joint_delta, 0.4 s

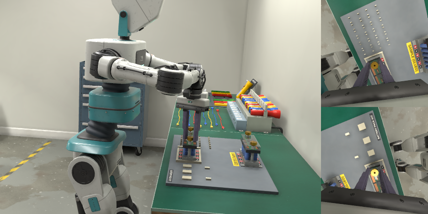R joints 85 30 -90 113 85 -89 -164, 387 -87 119, 0 0 -100, -92 39 0, 36. L joints 74 29 -79 115 79 -99 165, 373 82 120, 0 0 -100, 99 -15 0, 36. Torso joints 383. Base. Camera 495 -1704 554, -14 97 -19, 99 16 5

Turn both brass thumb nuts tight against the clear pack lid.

R500500500502500500501482 L500499499499500500496482
